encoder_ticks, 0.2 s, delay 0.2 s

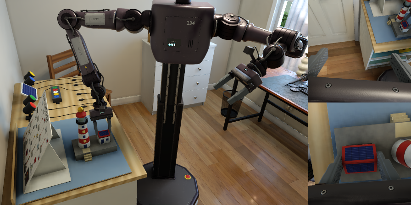R joints 22 92 -90 117 -7 -19 -110, 245 -366 106, 25 11 -96, 41 -91 0, 57. L joints 67 66 -54 112 -63 23 -118, 491 128 485, 17 -75 -63, -98 -19 -4, 110. Torso joints 930. Base. Camera 1272 -140 879, -87 2 -50, 0 100 5
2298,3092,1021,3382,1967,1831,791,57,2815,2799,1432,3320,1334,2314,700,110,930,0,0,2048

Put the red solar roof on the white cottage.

2294,3078,1018,3368,1974,1832,788,52,2815,2799,1432,3320,1334,2315,700,110,930,0,0,2048
